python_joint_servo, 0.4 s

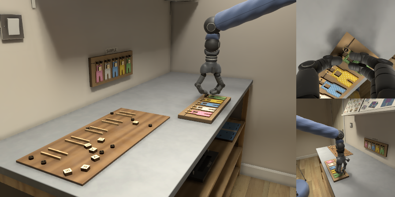R joints 93 65 -118 70 -66 9 -121, 733 -771 37, 0 0 -100, -79 -61 0, 15, tips 0 -20 159, 15 18 160, -15 18 160. Torso joints 767. Base. Camera 283 590 418, 50 -82 -28, -85 -52 1
arm.servo_j([1.615, 1.140, -2.059, 1.230, -1.152, 0.154, -2.108])
arm.gripper.move(0.015)
arm.move_thumb(0.000, -0.020, 0.159)
arm.move_index(0.015, 0.018, 0.160)
arm.move_middle(-0.015, 0.018, 0.160)
torso.move(0.767)
base.move(0.000, 0.000, 0.000)

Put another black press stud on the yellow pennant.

arm.servo_j([1.631, 1.115, -2.023, 1.310, -1.191, 0.119, -2.024])
arm.gripper.move(0.016)
base.move(0.000, 0.000, 0.001)
